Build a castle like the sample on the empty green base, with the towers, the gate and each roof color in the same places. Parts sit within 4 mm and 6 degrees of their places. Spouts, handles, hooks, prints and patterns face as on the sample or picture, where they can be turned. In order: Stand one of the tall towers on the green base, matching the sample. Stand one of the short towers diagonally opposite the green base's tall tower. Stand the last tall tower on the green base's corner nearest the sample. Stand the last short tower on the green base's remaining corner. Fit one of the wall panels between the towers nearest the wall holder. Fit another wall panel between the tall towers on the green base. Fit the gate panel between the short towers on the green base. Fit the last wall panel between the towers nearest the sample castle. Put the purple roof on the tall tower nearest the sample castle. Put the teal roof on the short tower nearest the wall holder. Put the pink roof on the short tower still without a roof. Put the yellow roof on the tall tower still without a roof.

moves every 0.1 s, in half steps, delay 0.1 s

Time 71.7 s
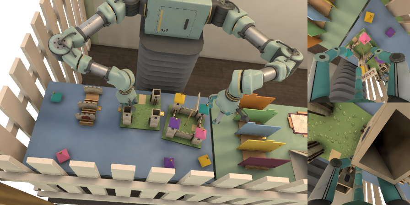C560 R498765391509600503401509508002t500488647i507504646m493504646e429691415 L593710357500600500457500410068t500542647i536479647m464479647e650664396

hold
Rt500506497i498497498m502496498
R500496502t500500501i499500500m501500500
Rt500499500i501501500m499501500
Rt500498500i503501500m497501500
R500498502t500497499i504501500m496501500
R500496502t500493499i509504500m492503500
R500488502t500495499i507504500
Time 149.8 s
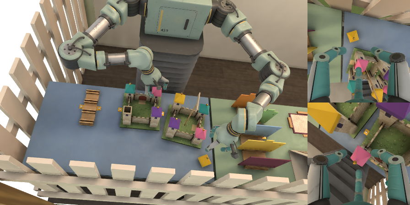C560 R532744406536593497407536505068t500459647i537521647m464521647e442687404 L595738331483598493419482445068t500542647i536479647m464479647e647681392

R409406459509522512500 L503590472487528507500
R398410458510528514500t500504500i496498500m504498500 L502574485491518504500
R394414463511534518500t500512500i490494500m511494500 L499554494
R390414474511536520500t500508500i493496500m507496500 L500536500498504500500
R388414491511538520500t500504499i495497499m505497499
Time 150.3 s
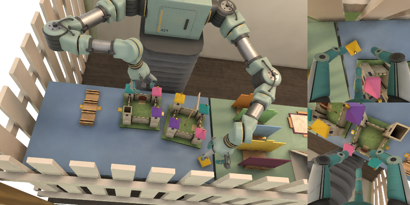C560 R514726398527596498407527523054t500466647i531518647m470518647e430672413 L596755325478597490412476460068t500542647i536479647m464479647e644692392

R389412510509538520500t500503500i498499500m503498500
R392414532509538520500t500503499i497498499m503498499
R399416549507538521500t500505499i494497498m506496498
R406422559507538521500t500501500i499500500m501499500
R413430564505536521500t500503500i497498500m504498500 L500498502
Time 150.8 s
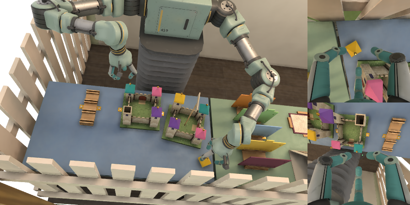C560 R491709401514599499414512549041t500472646i525515645m476514645e420661428 L595757325478597490411476461068t500542647i536479647m464479647e644693392

R426442558505534519500t500498501i501500501m498501501
R439456551504530517500
R458472536503524514500
R472486526502516510500
hold
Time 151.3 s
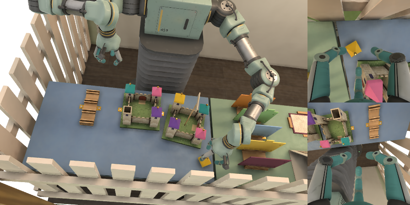C560 R477699411502600500425501566043t500470647i525514646m475514646e414655440 L595757325478597490411476460068t500542647i536479647m464479647e644693392

hold
hold
R500498502
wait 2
L503508503500504500500
L503522503500508500500
L503546503
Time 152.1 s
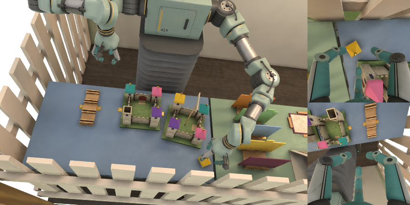C560 R476699412500600500427500568043t500470647i525515646m474515646e414655442 L596757325478597490411476461068t500542647i536479647m464479647e644693392

L501564504498506500500
L501574504498504500500
L500570502
L500556502
L500540502t500495500i496502500m504502500
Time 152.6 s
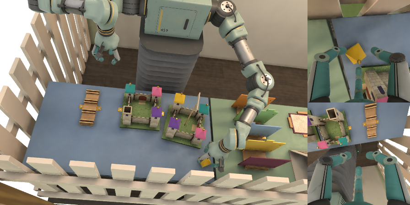C560 R476699412500600500427500568043t500470647i525515646m474515646e414655442 L596770325477597491410476465068t500542647i536479647m464479647e642700392

L501524504t500487500i490506500m510506500
L501512504t500487500i490506500m510506500
L501504504t500495500
Lt500499498i496502498m504502498
Lt500499498i494502498m505502498
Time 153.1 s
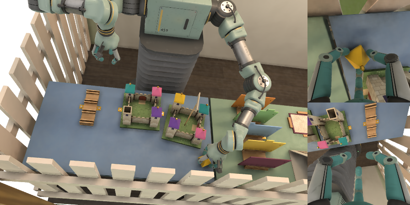C560 R476699412500600500427500568043t500470647i525515646m474515646e414655442 L596775325477597491410476465050t500530647i531484647m470484647e640703393

hold
hold
L500496502
L500486502
L500472502
L500444502
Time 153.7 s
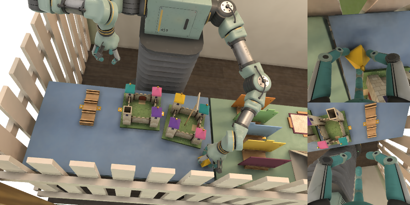C560 R476699412500600500427500568043t500470647i525515646m474515646e414655441 L596775325477597491410476465049t500529645i530484646m470484646e640703393

L499416504
L495388503500502500500
L487368505500504500500
L473358507502506500500
L457358511502508500500e483428484
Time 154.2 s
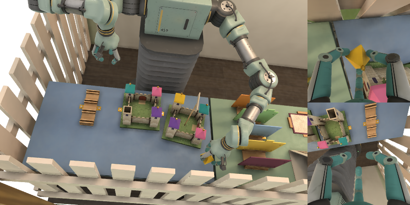C560 R476699412500600500427500568043t500470647i525515646m474515646e414655442 L595759325477597491409475466049t500529645i530484646m470485646e643694392

L434370515502512500500
L410388519500514500500
L386414521500516500500
L370440525500516500500
L360466527500518500500
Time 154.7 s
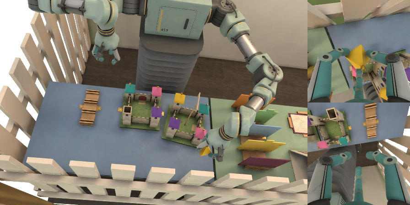C560 R476699412500600500427500568043t500470647i526515646m474515646e414655441 L581734328477597493407476472049t500529645i530484646m470485646e638681388

L358482532500518500500
L359492538500518500500
L359496546500516500500
L364498556500516500500
L366498565500516500500
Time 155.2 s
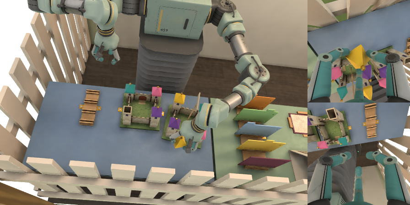C560 R476699412500600500427500568043t500470647i526515646m474515646e414655441 L553730333477597496404476484049t500529645i530484646m470485646e620678383

L372498574500518500500e413508491
L377496583500518502500e417510497
L383498592500516502500e424512501
L389498599499516502500e424510501
L394498601498514500500e425508505
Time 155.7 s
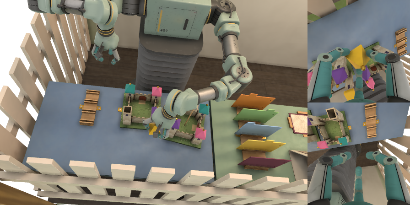C560 R476700412500600500427500568043t500470647i526515646m474515646e414655441 L526730348476597499403476495049t500529645i530484646m470485646e603678381

L397500605498514500500e421512508
L402502601500512500500
L409504596
L429514576500506502500
L448524557
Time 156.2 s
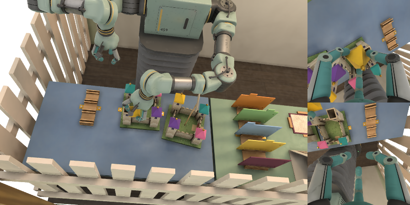C560 R476699412500600500427500568043t500470647i526515646m474515646e414654441 L505731368477597500403477504049t500529645i530484646m470485646e588680382

L473528532
L489526515
L500518506
hold
R503498503
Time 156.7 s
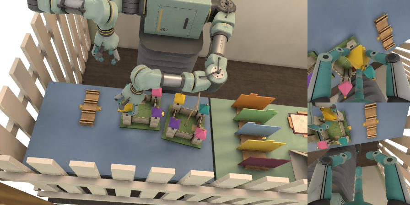C560 R476699412500600500427500568043t500470647i526515646m474515646e414654441 L498736374476597501403476505049t500529645i530484646m470485646e582684384

hold
hold
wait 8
L504500501500502500500
L506504500500502502500
L508508500
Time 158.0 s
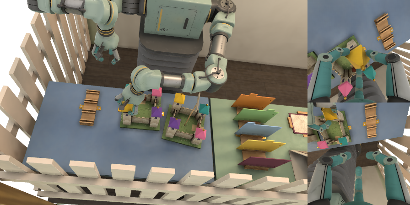C560 R476700412500600500427500568043t500470647i526515646m474515646e414654441 L498737375476597501403476506049t500529645i530484646m470485646e582684384

L507514502t500501500i496501499m504500499
L505518503i495501499m505501499
L503522503t500500501
L502518501t500499500
L500514502m506501499
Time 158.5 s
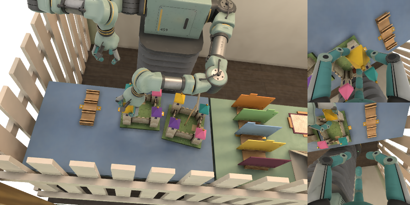C560 R476700412500600500427500568043t500470647i526515646m474515646e414654441 L499740374475597501403475506050t500530645i530484646m469484646e583687384

L502508501
hold
hold
L503498503
Lt500503500i497499499m503499499
Lt500509501i502497500m498496500
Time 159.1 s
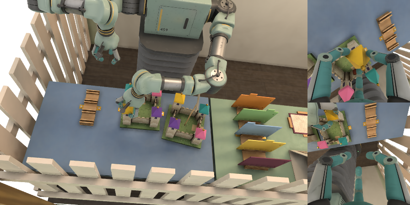C560 R476699412500600500427500568043t500470647i526515646m474515646e414654441 L499742374475597501403475506049t500529645i530485646m470485646e583688384

Lt500512501i505495500m494495500
Li505495501m494495501
L500494502i504496500
L500484502i502499500
L503470503
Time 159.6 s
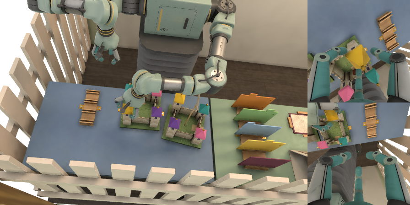C560 R476700412500600500427500568043t500470647i526515646m474515646e414654441 L499742374475597501403475506067t500541646i536479647m464479647e583688384

L515446502500500498500
L532424502499500496500
L562408499498500490500
L590408498498500484500t500505500i504498500m497498499
L609416497498500478500t500511500i509494500m491495499
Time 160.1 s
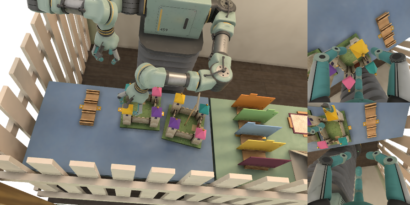C560 R476700412500600500427500568043t500470647i526515646m474515646e414654441 L504730374478598501403478506068t500542646i536479646m463479647e586680383

L614426496500500475500m492495500e557426498
L603442498499500473500
L586456499500500475500
L562474501498500478500i501500500
L541486500500500484500
